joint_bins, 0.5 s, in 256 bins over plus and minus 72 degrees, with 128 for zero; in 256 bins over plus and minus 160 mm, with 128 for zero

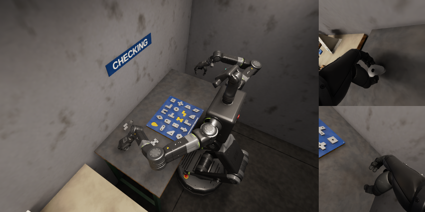R joints 94 106 -78 127 91 -65 13, 327 -419 1065, 0 0 -100, 98 17 0, 49, tips 15 15 124, 24 79 125, 6 78 126, -10 41 66, -21 39 60. L joints 92 63 -111 93 49 -69 96, 516 449 887, 0 0 -100, -63 -78 0, 32, tips 16 -24 124, 23 -71 125, 6 -71 125, -10 -40 61, -21 -39 56. Torso joints 315. Base. Camera -47 797 2050, 37 -54 -76, -84 -54 -3

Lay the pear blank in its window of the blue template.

128 128 128 128 128 128 128 129 128 128 128 128 128 128 128 128 128 128 128 128 128 128 128 135 134 124 150 130 156 82 47 126 130 130 129 127 129 127 127 129 128 127 125 128 127 126 129 128 128 128
